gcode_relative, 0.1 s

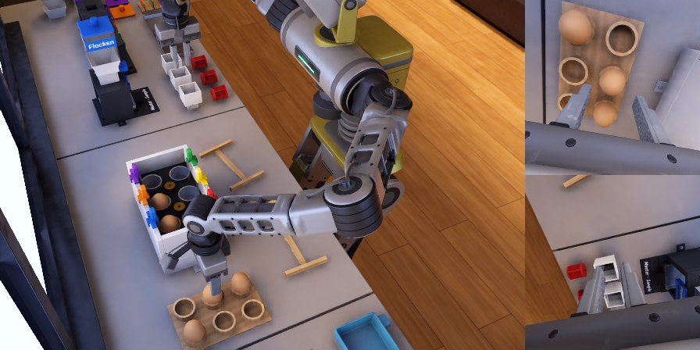R 308 -361 220, 0 0 -100, 100 0 0, 22. L 465 263 97, 0 -1 -100, 0 -100 1, 56. Base. Camera 629 900 1070, -29 -64 -71, -91 41 0

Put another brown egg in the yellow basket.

T2 G91 G1 X-0.7 Y0.0 Z-3.1
